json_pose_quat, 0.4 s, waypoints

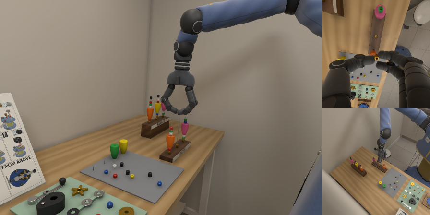R 693 -71 185, -1 0 -100, -81 -58 1, 4, tips 0 -15 159, 15 13 161, -15 11 160. Base. Camera 44 453 393, 81 -55 -22, -54 -84 7
{"arm": {"position": [0.693, -0.071, 0.185], "rotation": [0.001, 0.889, -0.457, -0.006], "gripper": 0.004, "thumb": [0.000, -0.015, 0.159], "index": [0.015, 0.013, 0.161], "middle": [-0.015, 0.011, 0.160]}, "base": [0.000, 0.000, 0.000]}

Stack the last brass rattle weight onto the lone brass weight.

{"arm": {"position": [0.717, -0.099, 0.181], "rotation": [0.002, 0.859, -0.511, -0.002], "gripper": 0.002, "thumb": [0.000, -0.013, 0.158], "index": [0.015, 0.011, 0.160]}}
